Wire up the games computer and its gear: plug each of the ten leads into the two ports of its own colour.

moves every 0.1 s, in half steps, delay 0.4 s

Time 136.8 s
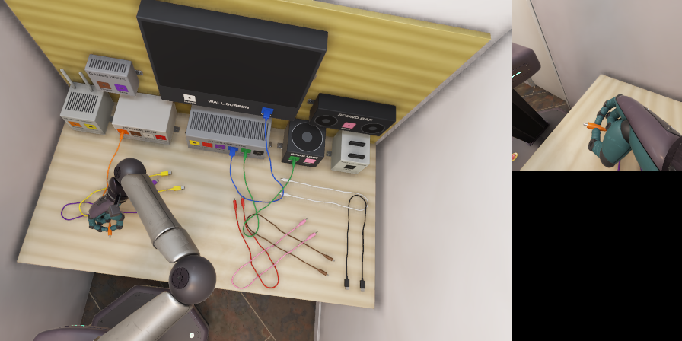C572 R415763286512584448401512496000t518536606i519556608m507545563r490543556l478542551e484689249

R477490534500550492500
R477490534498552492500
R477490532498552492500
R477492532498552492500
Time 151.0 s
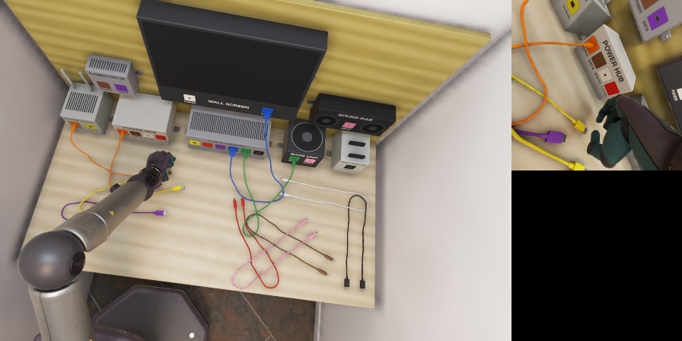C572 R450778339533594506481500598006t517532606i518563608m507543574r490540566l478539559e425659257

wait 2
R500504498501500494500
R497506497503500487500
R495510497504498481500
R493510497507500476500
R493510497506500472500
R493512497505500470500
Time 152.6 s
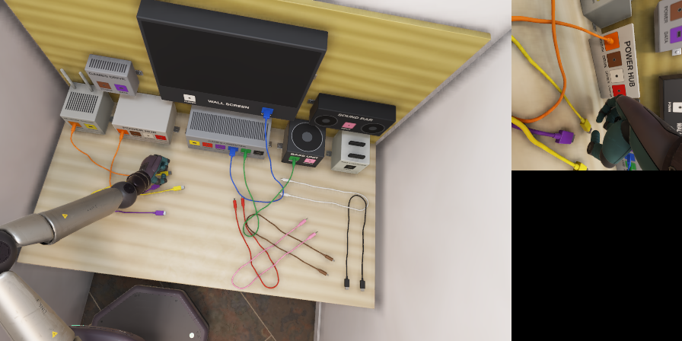C572 R449782339558581511481500598006t517532606i518563608m507543574r490540566l478539559e384678259

R500524498
R500526498501500496500
R501518498
hold
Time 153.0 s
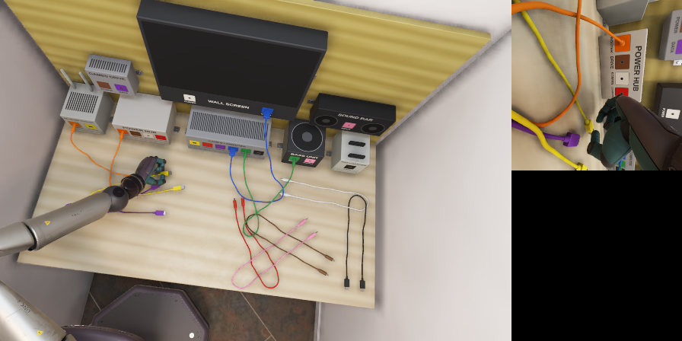C572 R448784339569571513481500598006t517532606i518563608m507543574r490540566l478539559e369693256

hold
Rt500505500i500495500
R501502498
R501504498
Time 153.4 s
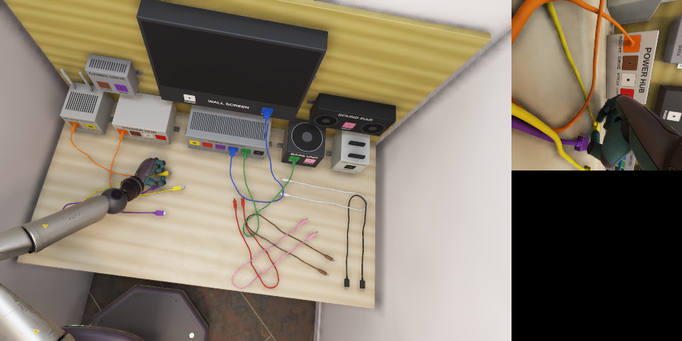C572 R448788339572568514481500598006t517532606i518563608m507543574r490540566l478539559e365701255

R501504498t501501499i501497498
Rt501508495i502490494m500500498r500501498l501500498
Rt502514491i503485490m500500497r500500497
Rt502516491i503484490m500500497r500500497l501501497
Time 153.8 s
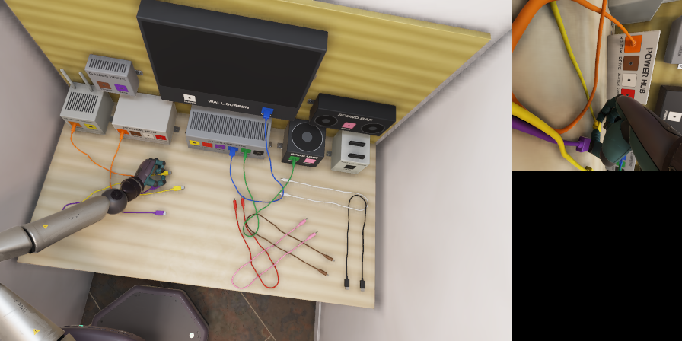C572 R448788339572568514481500598002t517534606i518561608m507543574r490540566l478539559e365701255

Rt502516491i502483490m500500497r500500497
Rm500500497r500500497l500500498
Ri501483490m500500497r500500497l500500498
Rt503516491m500500497r500500497l500500498
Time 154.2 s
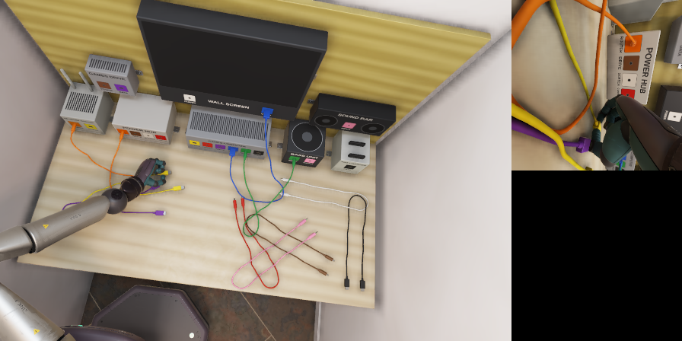C572 R448788339572568514481500598001t517535605i519560607m507543572r490540564l479539558e365701255

hold
Rt503517490m500500497r500501497l500501498
hold
hold
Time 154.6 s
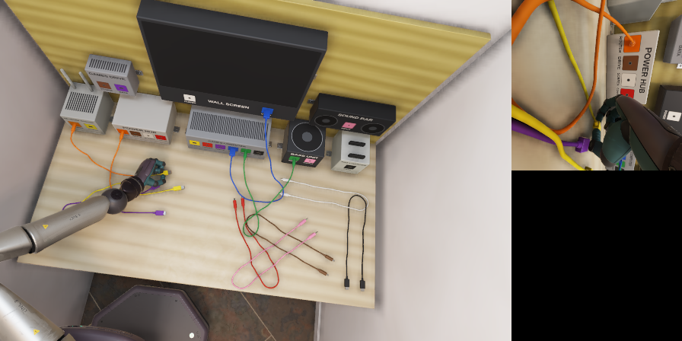C572 R448788339572568514481499598001t517535606i520560608m507543568r490540561l479540555e365701255

R503492497m500501498r500501499l500501498
R503478497500498500500
R503460497500496500500
R501440498500492500500t502513493i502486493m500501499r499501499
R503418495500486500500t502508495i501491495m500501499e524416486
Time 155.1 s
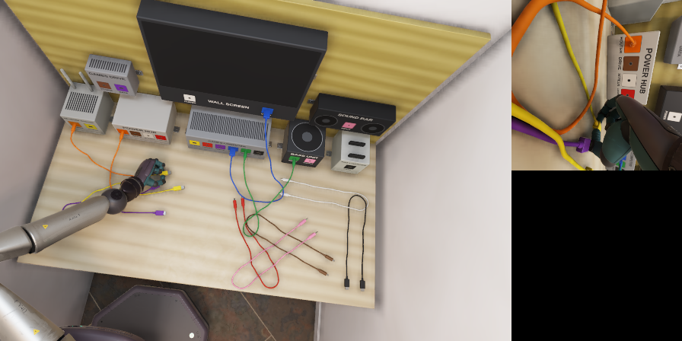C572 R448788339572568514481500598001t517535606i519560607m507543564r490541557l478541552e365701255

R505398495500480500500t502507496i502492496r499501499e537394481
R511390495500470500500t501507496e555380479
R518394496500462500500e574378483
R528416496500456500500e585396493
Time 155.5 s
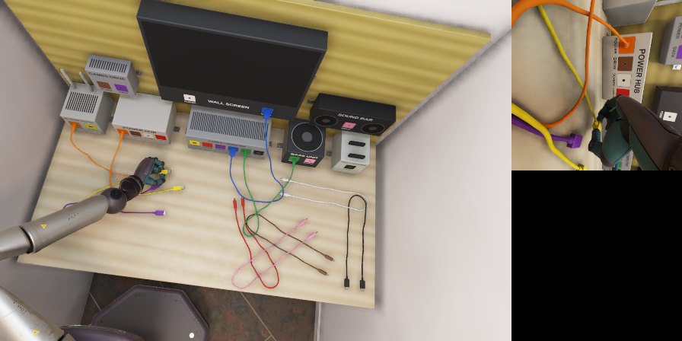C572 R448783339572568516479500598002t517535606i518560608m507545563r490542556l478542551e366696254

R532438497500452500500t501509495i501491495e587420504
R534462498500450502500t501511494i501489494m500500501e584448517
R536476498500450502500t501513493i502487493e583468528
R538484497500450502500t501515492i503486492e580484535
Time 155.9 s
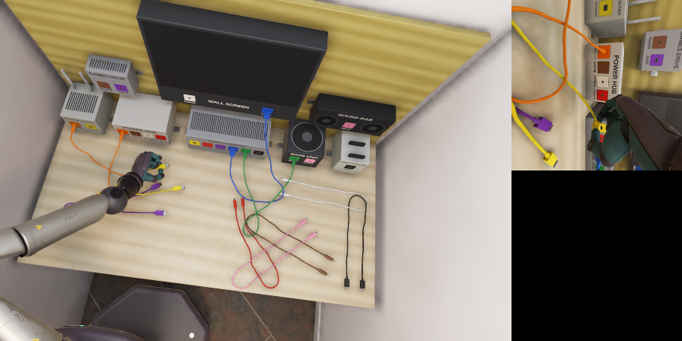C572 R449767339569568525465500594002t519535606i519559608m507545562r489543556l478542550e373679251

R540488497500450500500t501516490i503484490
R540490497498448500500t501517490
R541490499498448500500t502518489i503482489
R541490499499450502500
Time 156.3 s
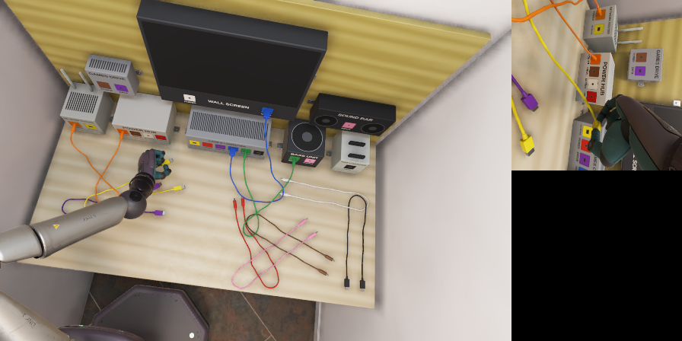C572 R453759340560568543442500581002t519535606i518559608m507545563r489543556l478542550e387668253

R541488499500450502500
R541490499500450502500
R542490503500450500500
R541496509500454500500t502516491i502484490
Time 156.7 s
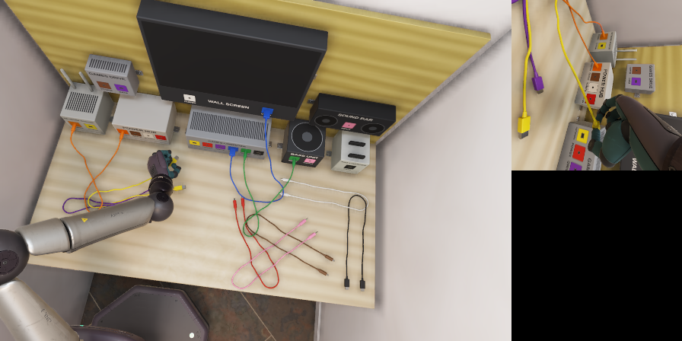C572 R459758340546568558421501562002t518535606i520559608m507545563r489543556l478542550e399667259

R537502518500458500500t501512494i501488493m500500499
R532512532500464502500t501509496i500490495
R525522544500470502500t501508496i501491495
R519526547500478502500
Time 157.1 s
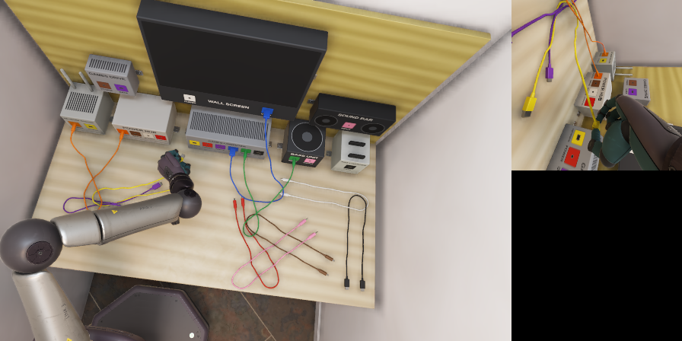C572 R464756341528568568407500538002t518535606i519559608m507545563r489543556l478542550e412670264

R511526540
R506516527500494500500
hold
hold
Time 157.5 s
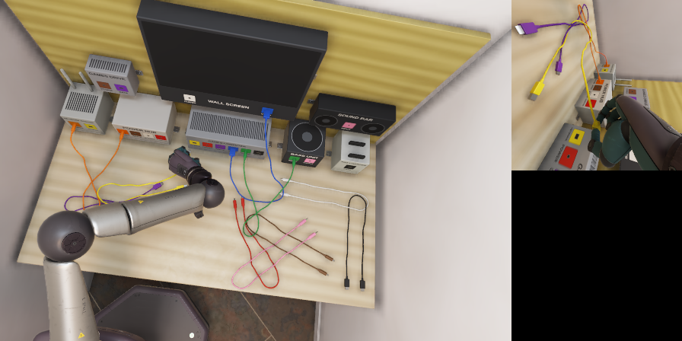C572 R469757346513568572402500517002t518535606i518559608m507545562r489543556l478542550e423677270

hold
hold
hold
hold
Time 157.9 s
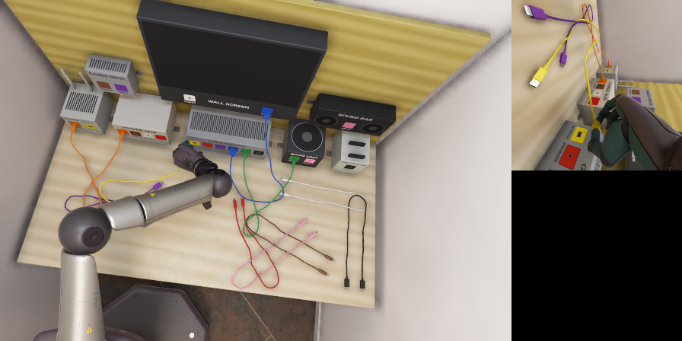C572 R470761351508568573401500511002t518534606i518559608m507545562r489543556l478542550e428683273

hold
hold
hold
R500512500502498500500
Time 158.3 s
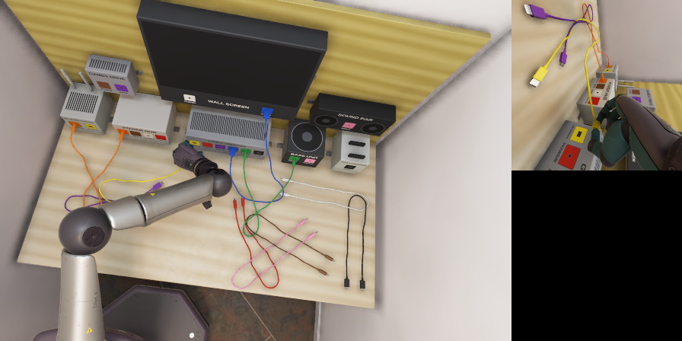C572 R470761351508568573401500511002t518534606i518559608m507545562r489543556l478542550e428683273

R500528502502496500500
R501550504504492499500e514544517
R501562506504490499500
R502560510506492499500
R503548514504494499500
R504532518504496499500
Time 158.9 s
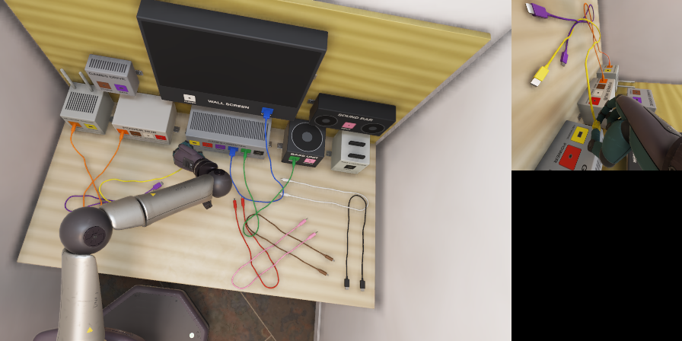C572 R470762352508568573401500511002t518534606i518559608m507545562r489543556l478542550e428684273

R503518520
R503508522
R503500520
R501498514
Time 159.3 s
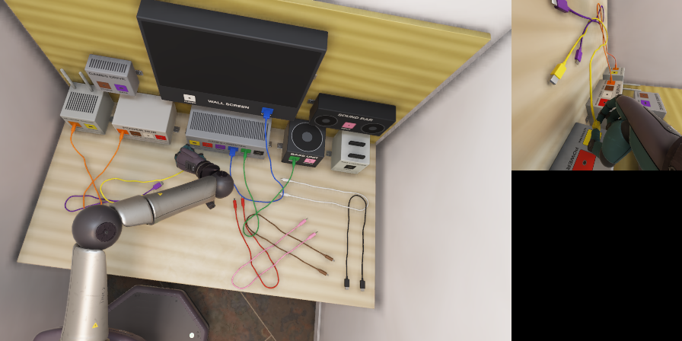C572 R470772353505566575400500506002t518534606i518559608m507545562r489543556l478542550e431691276

hold
R500498502
hold
hold
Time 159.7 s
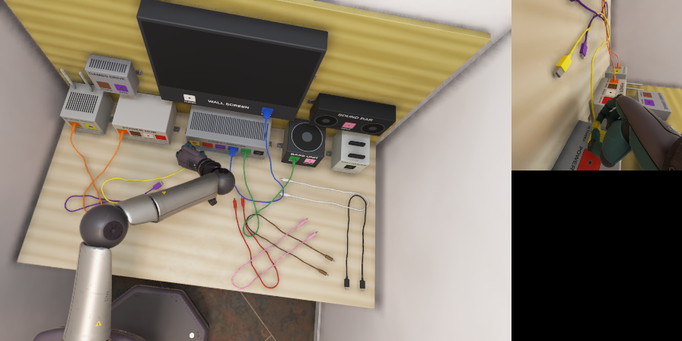C572 R471774357504565576400500505002t518534606i518559608m507545562r489543556l478542550e433695277

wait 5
R500498502498500500500
R501498506
R502498508
R502500510
hold
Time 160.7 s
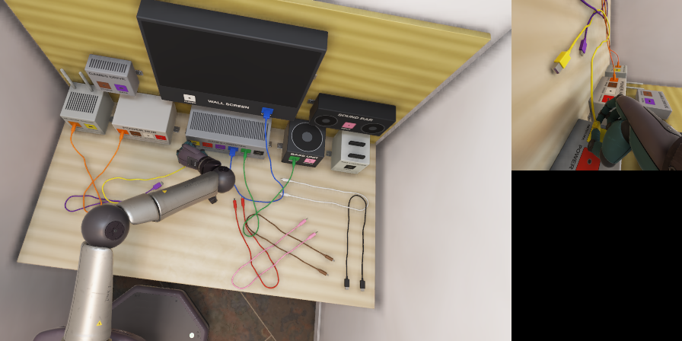C572 R471774358504565576400500505002t518534606i518559608m507545562r489543556l478542550e433695277

hold
hold
R500498500
Rt500510495i502490494m500500501
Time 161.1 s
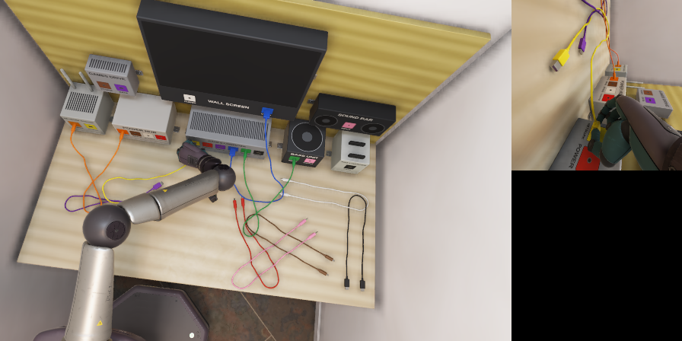C572 R471774359504566575400500505002t518534606i518559608m507545562r489543556l478542550e434696277

Rt500512494i502488493
Rt500514493i503486492
Rt501516491i504485490
R500498502t501518489i504482488
R499498504
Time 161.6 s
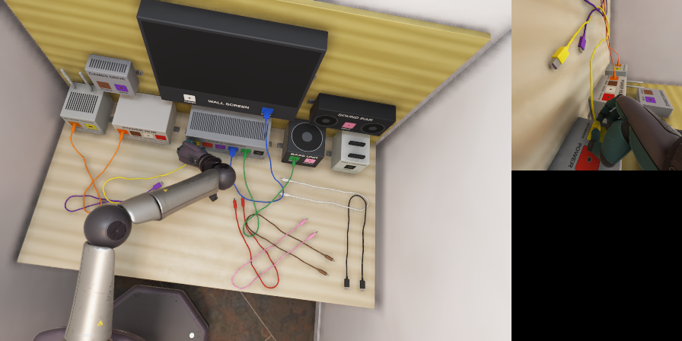C572 R471774360504566575400500505002t518534606i518559608m507545562r489543556l478542550e434696277

R500500508t501517491i504484490
R498500511t501518489i504482488
R499500513498500500500
R499498515
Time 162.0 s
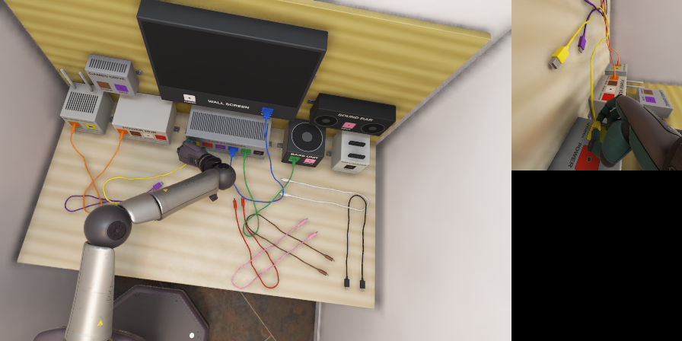C572 R471774360504566575400500505002t518534606i518559608m507545563r489543556l478542550e434696277

R499500515
R499500515
R499500515500498500500
R499498515
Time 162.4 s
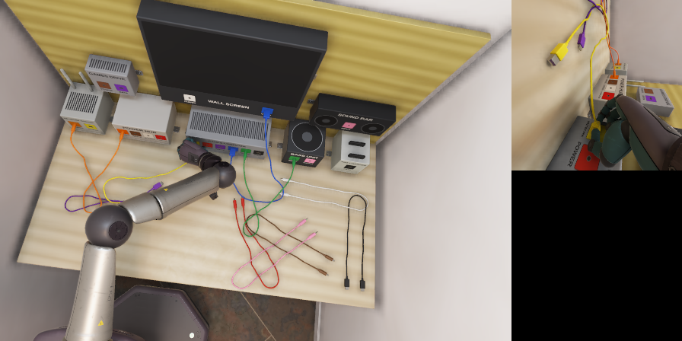C572 R471774361504566575400500505002t518534606i518559608m507545563r489543556l478542550e435697277

hold
Rt501519490i504483490
hold
hold
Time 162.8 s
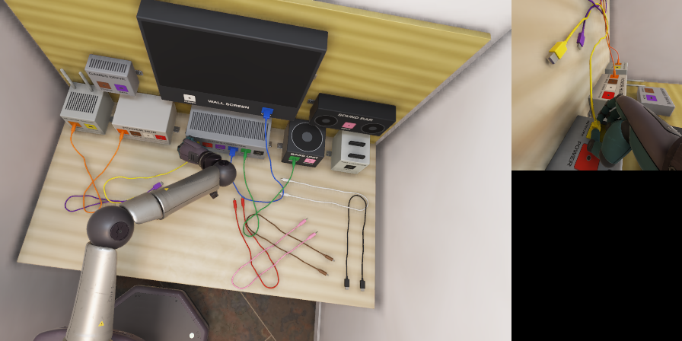C572 R471774362504567574400500505003t519534606i518559607m507545563r489543556l478542550e435698277

R499498506t500510496i502491496
R499500504t499500500i500499500
R499500502t500497501i500502500
R498500500500500500500t499496500i499503500
R500498498
hold
R503496493t500501500i500502500m500500501r500500501l500500501
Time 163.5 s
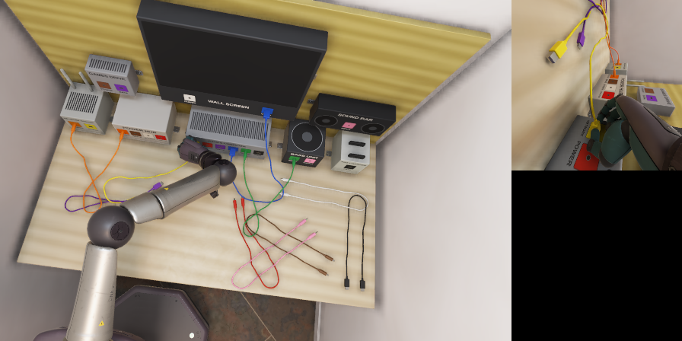C572 R471774362504567574400500504003t520534605i519559607m507545563r489543556l478542550e436698277

R500496492t500501500m500499505r500499504l500498504
R499486488t499500501m500498507r501497505l501497504
R497474480500502500500m500498508r500498506l501499503
R496468464498504500500m500500506r500500504l501498503
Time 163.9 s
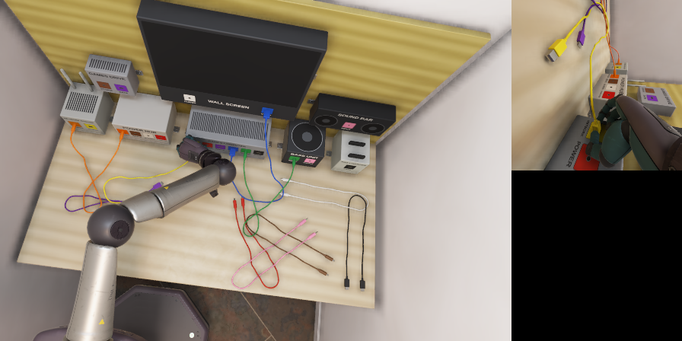C572 R471774363504567574400500504008t519530605i518562607m507545563r489543556l478542550e435698277

R493468444496508501500r500500504
R487468419494514501500r500500502l501499503
R484468397492520500500m500500501r500500502
R479470384490528500500r500500502
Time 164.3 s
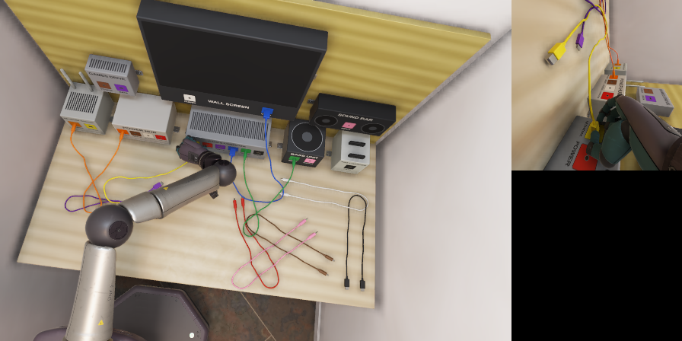C572 R471773361504567574400500505008t518530606i518563607m507543570r490540561l478540554e435696277

R479474384486536503500l500500501e423422460
R478482405484542504500
R482488430483546506500l500501501
R482496459481548506500
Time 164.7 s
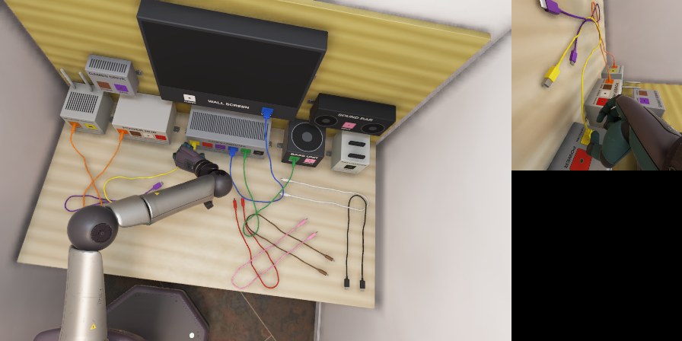C572 R470768350508569572401500511008t518530606i518564607m507544573r490540565l479538558e428686274

R486502475481548508500
R486504485484548510500
R487506489486548509500
R488506491486548509500
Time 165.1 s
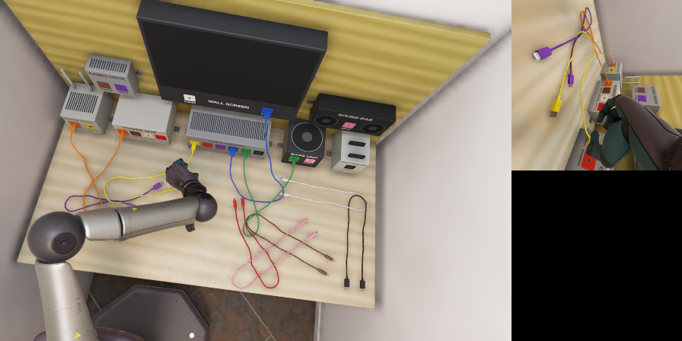C572 R467765334522574564405500532008t518530606i518564607m507544574r490540566l479538559e416675268

R488506491486548511500
R488506491487546513500
R488506491489546513500
R489506490489546513500e465494483
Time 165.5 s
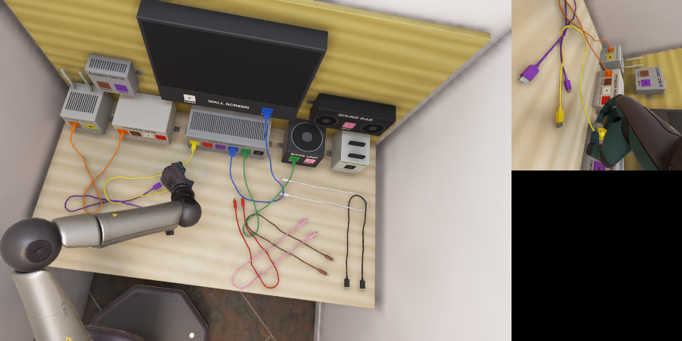C572 R465766330533581549417500556008t518530606i518564607m507544574r490540566l479539559e408670264

R489508490489548515500
R492514492491548514500
R492524494491546516500
R495536495493544514500
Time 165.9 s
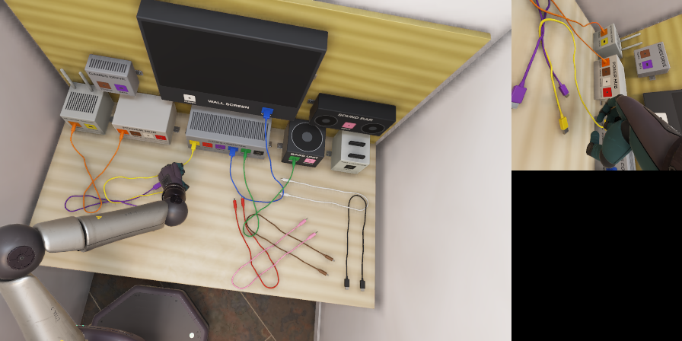C572 R463767329538586533434500575008t518530606i518564607m507544574r490540566l479539559e403668260

R497546495495538514500
R497548497496530511500
R500542498498522509500
R502528500
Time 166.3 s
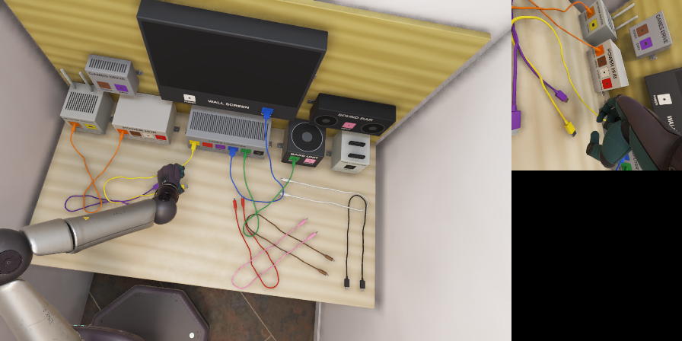C572 R462769327537591518456500590008t518530606i518564607m507544574r490540566l479539559e398667258

hold
hold
hold
hold
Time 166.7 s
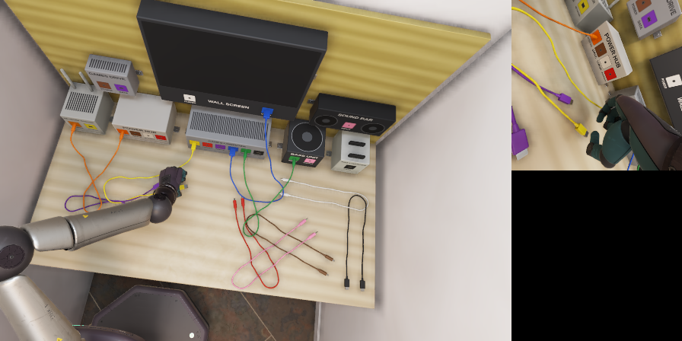C572 R461777326533594509474500596008t518530606i518564607m507544574r490540566l479539559e397670260

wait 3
R500502498503500493500
R500504498504500489500
R499508496506500480500
R500510498507500476500e439544502
R500512498508498473500e428556500
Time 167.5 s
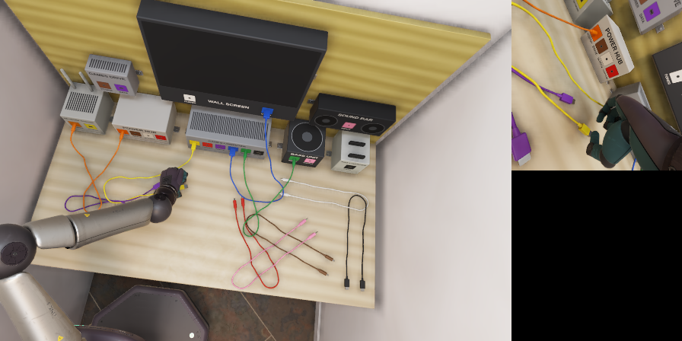C572 R461779326533594508476500597008t518530606i518564607m507544574r490540566l479539559e398672261

R500512498508498472500e424566499
R500512498508498472500e425570495
R500512498508500472500e424576491
R501512498508500472500e424586489
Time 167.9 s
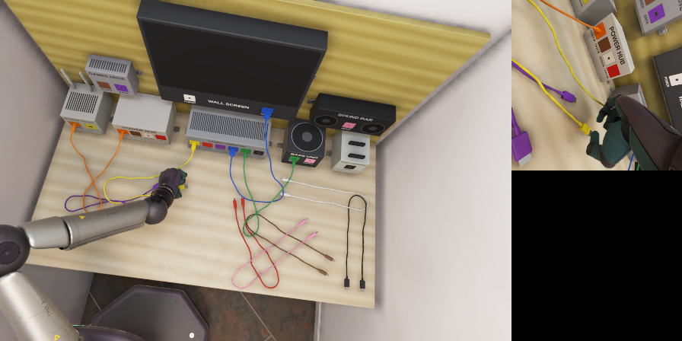C572 R461780326541591510476500597008t518530606i518564607m507544574r490540566l479539559e392675261

R501512498508500472500e427590486
R500512498508498472500
R500512498508498473500
R501516498505498478500
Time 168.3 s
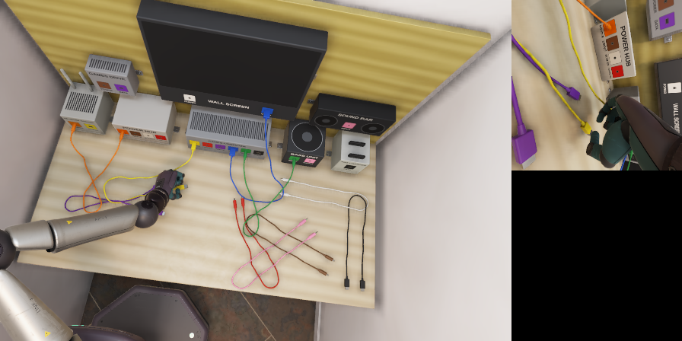C572 R461782326554583514475500597008t518530606i518564607m507544574r490540566l479539559e380685261

R501522498505500485500
R502524500502500491500
R502526500
R502518500
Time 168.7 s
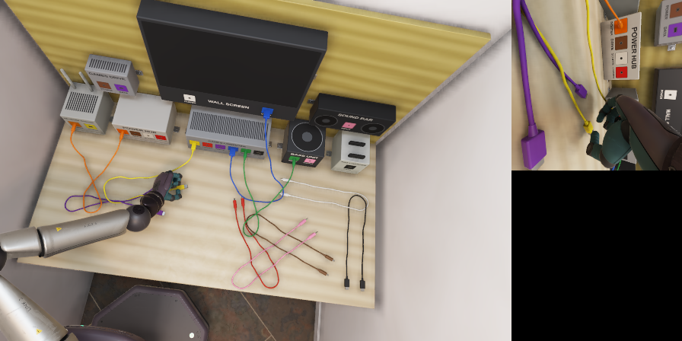C572 R462783327566573518475500597008t518530606i518564607m507544574r490540566l479539559e369700258

hold
hold
Rt500505500i500496500
R501502498
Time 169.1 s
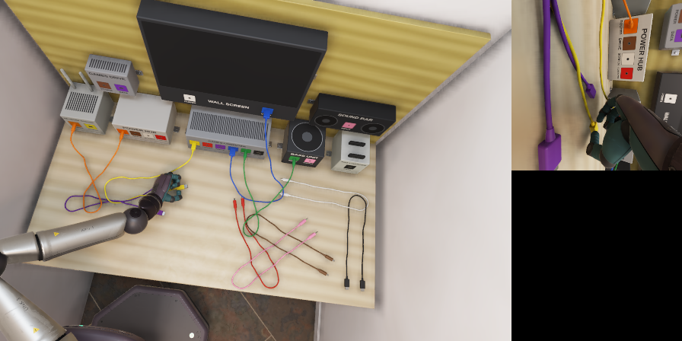C572 R462787327571568519474500597008t518530606i518564607m507544574r490540566l479539559e365709257

Ri500496500
Rt500501500
Rt501504497i501494497m500500499r500500499l500500499
R501502498t502511494i502488494m500500497r500500497l500500497
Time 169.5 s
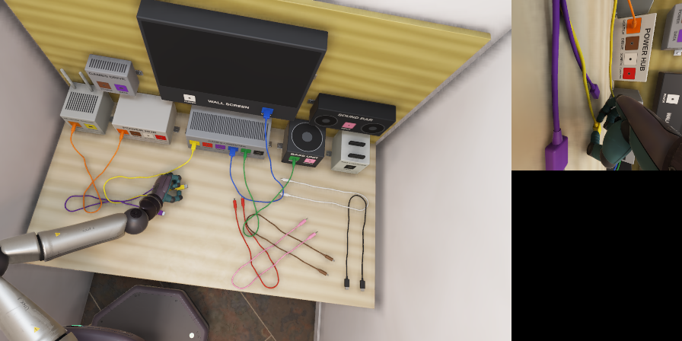C572 R462788327571568519474500597007t517531606i518563607m507544574r490540566l479539559e365711257

Rt503516490i504483490
Rt502516491m500500497r500500497l501501497
R501502498t503517490m500500497r500500497l501501498
Rm500500497l501501498
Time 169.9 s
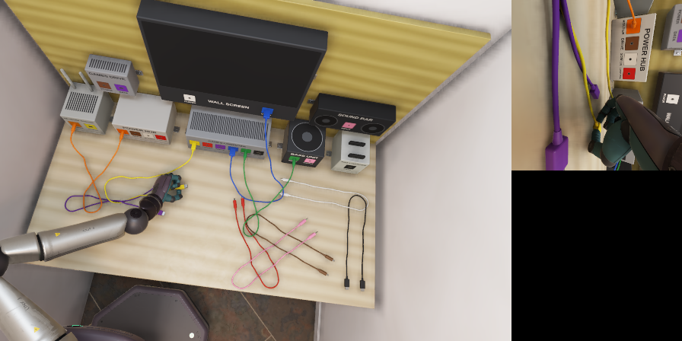C572 R462788327571568519474500597002t517534606i518560607m507544574r490540566l479539559e365711257

Rm500500497r500500497l500500498
Ri504483490m500500497l500500498
Rm500500497r500501497l500500498
hold
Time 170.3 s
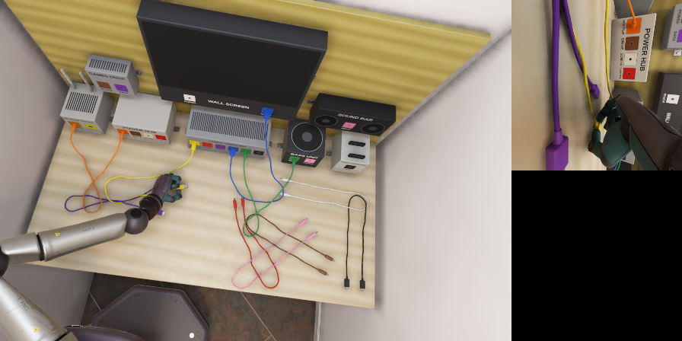C572 R462788327571568519474500597002t517535606i518560607m507544570r490540562l479540555e365711257

Rm500500497r500501498l500501498
R501496498
R501484498
R501470498500498500500m500501499r499501499
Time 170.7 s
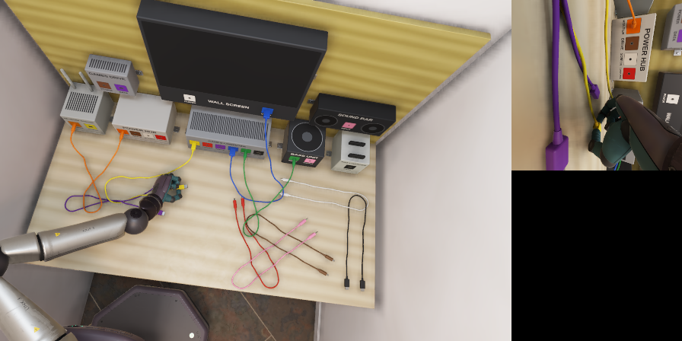C572 R462788327571568519474500597002t517535606i518560607m507544565r490541558l479540553e365711257

R501452498500496500500t501513493i503486493l500501499
R500434498500490500500t500509495i502490495m500501499r500501498e509446494
R499414496500484500500t500508496i501491496r500501499
R489400496502478500500
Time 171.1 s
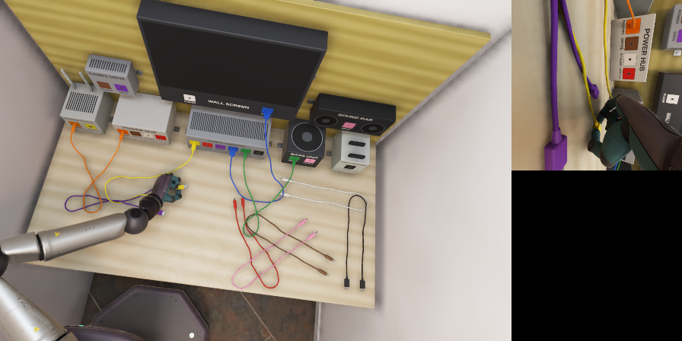C572 R462787327571568519474500597002t518535606i518560608m507544563r490541557l478541551e365710257

R471390499502470501500
R445398501502462501500e501408459
R418412503500456502500e493420450
R397436506500454500500
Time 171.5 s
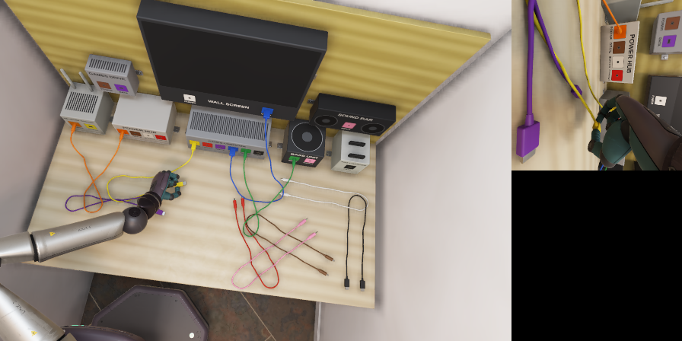C572 R461777327570568523468500595002t518534606i518559608m507545562r490542556l478542550e366702256

R383454509500452500500t501509495i502491495m500500501l500500501
R374468513500452502500t501508496e478468450
R370476516500452502500
R369480520500452502500
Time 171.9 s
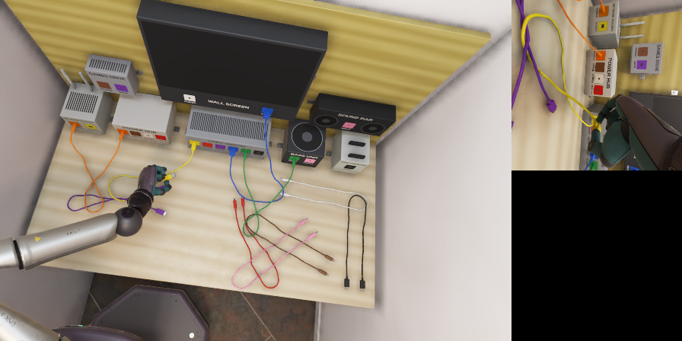C572 R452761328563568537450499586002t518534606i518559608m507545562r490543556l478542550e366687250

R369482526500452502500e486484468
R370482532500452502500e491490478
R373484538500454502500e492496485
R376484541500454502500t501509495e497498495
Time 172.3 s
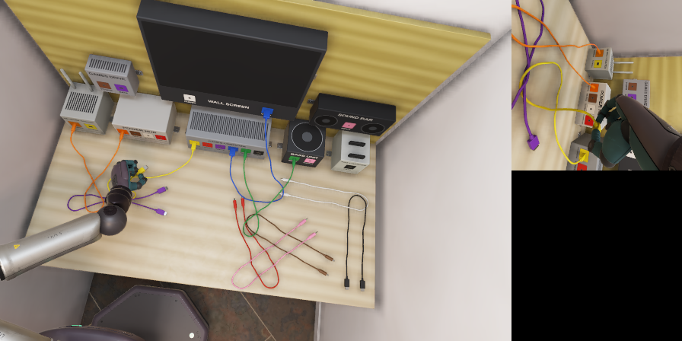C572 R431756331551568553429499570002t518534606i519559608m507545563r490543556l478542551e362681242

R379486547500456502500e501502504
R383490552500456502500e504510516
R390498558500458502500t502511494i502489494
R408508563500464502500t502513493i502487493
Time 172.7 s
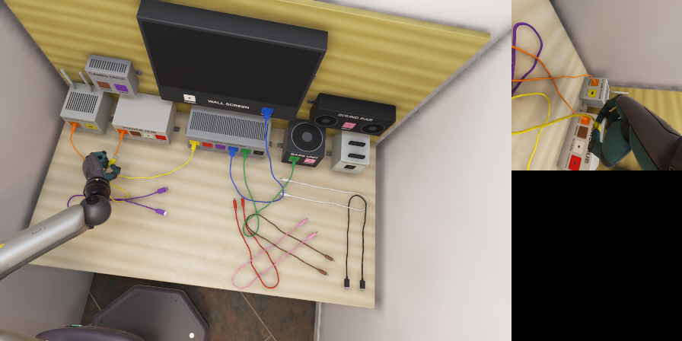C572 R410753337535568564413498550002t518534606i519559608m507545563r490543556l478542551e360679237

R429516564502470501500t502515492i502486492
R453526562502476501500t502516490i503484490
R473534562500482502500t502518489i503483489
R488534556500488502500
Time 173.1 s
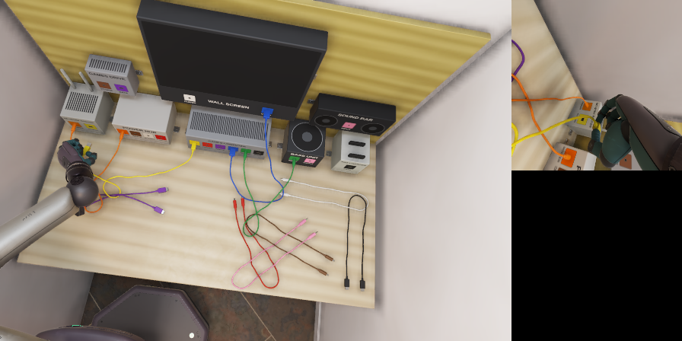C572 R390752346519568570404498528002t518534606i519559608m507545563r490543556l478542551e361680238

R498532546500492502500
R501524533t502514492i502486492r500501500l501500500e514534532
Rt501510495i501490495m500500499r500501499l500500499
Rt501508496i500492496
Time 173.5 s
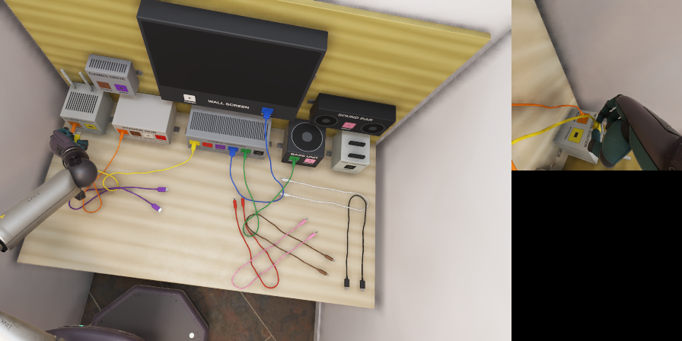C572 R382757356509568573401498515002t518534606i519559608m507545563r490543556l478542551e364685246

Ri500492495
Rl501500500
hold
hold
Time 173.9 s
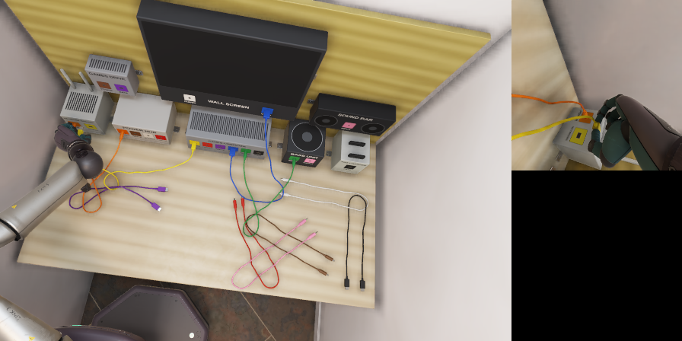C572 R382761362507568573401497512002t518534606i519559608m507545562r490543555l478542550e366690252

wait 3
R503512497500498500500
R504528499500496500500
R504550499498494500500
R504560501499492502500
R505558505
